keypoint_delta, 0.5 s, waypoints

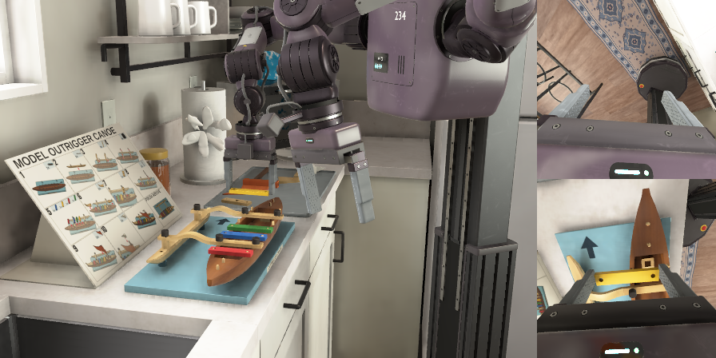R -43 370 1372, 0 100 0, 96 0 -28, 95. L 99 254 822, 21 98 -5, -52 16 84, 110. Base. Camera 487, 0 25 97, 100 0 0

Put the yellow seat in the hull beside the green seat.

R514500405508499493491499506 L500500499502501501500501500 B500500500
